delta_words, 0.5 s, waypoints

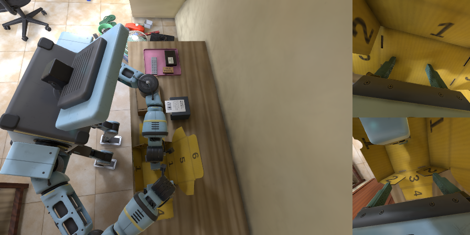R 30 930 2, -6 100 -1, 99 6 15, 109. L 5 1006 144, 0 100 0, 15 0 -99, 80. Base. Camera 1022, 11 92 37, 99 -12 0

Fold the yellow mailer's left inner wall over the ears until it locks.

R right 2 down 16 tipright 2 close 60 L left 6 up 97 away 49 cw 1 close 48 B500500500
